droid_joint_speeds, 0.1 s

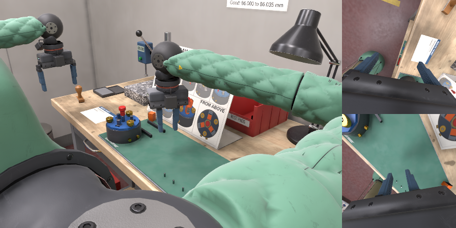R joints 86 16 -84 111 -93 95 42, 607 148 121, 1 1 -100, 79 -61 0, 35. L joints 76 93 -69 116 93 -96 -77, 564 627 169, 1 0 -100, 98 -19 1, 105. Torso joints 668. Camera 11 -320 508, 72 55 -41, 61 -80 0

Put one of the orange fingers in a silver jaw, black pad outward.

[-0.05, 0.44, -0.02, 0.36, -0.05, -0.07, -1.46, 0.69, 0.00, 0.00, 0.00, 0.00, 0.00, 0.00, -0.01, 0.05, 0.000]
